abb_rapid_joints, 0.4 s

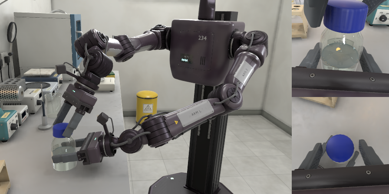R joints 82 -1 -54 32 -65 -56 -67, 762 -67 124, 53 -15 -84, -27 -96 0, 71. L joints 55 3 -44 36 -29 13 -152, 767 -72 47, 59 -78 -21, -80 -60 0, 68. Torso joints 635. Camera 1158 529 436, -76 -58 -30, -62 79 3
T_ROB_R: MoveAbsJ [82.2,-1.0,-54.1,32.1,-65.4,-55.7,-67.3], vmax, fine, tool0;
T_ROB_R: g_MoveTo 70.7;
T_ROB_L: MoveAbsJ [55.3,3.4,-43.9,35.8,-28.9,13.5,-152.4], vmax, fine, tool0;
T_ROB_L: g_MoveTo 68.5;
Set_torso [635.0];

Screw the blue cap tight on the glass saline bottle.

T_ROB_R: MoveAbsJ [80.3,9.7,-56.5,42.9,-66.6,-34.7,-92.7], vmax, fine, tool0;
T_ROB_L: MoveAbsJ [55.4,3.3,-43.9,35.6,-28.9,13.5,-152.5], vmax, fine, tool0;
T_ROB_L: g_MoveTo 58.4;
